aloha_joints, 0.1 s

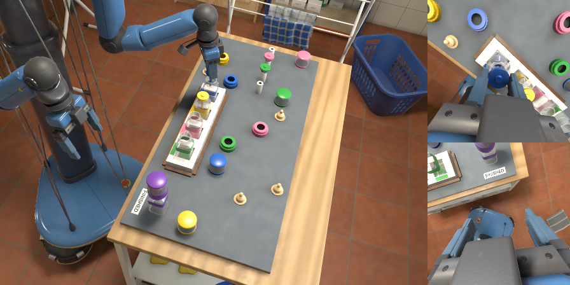R joints -29 -5 138 0 -114 0, 375 -54 1081, 28 16 -95, 48 -88 0, 94. L joints 44 -8 129 -4 -113 20, 293 443 1012, 6 14 -99, 91 -41 0, 38. Torso joints 802. Base. Camera 1055 -232 1950, -44 42 -80, 62 79 7
[0.776, -0.136, 2.245, -0.063, -1.964, 0.346, 0.41, -0.499, -0.082, 2.409, 0.002, -1.997, 0.002, 1.00, 0.802, 0.000, 0.000, 0.000]

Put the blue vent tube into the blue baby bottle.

[0.777, -0.157, 2.201, -0.061, -1.903, 0.352, 0.35, -0.498, -0.084, 2.412, 0.002, -1.996, 0.001, 1.00, 0.802, 0.000, 0.000, 0.000]
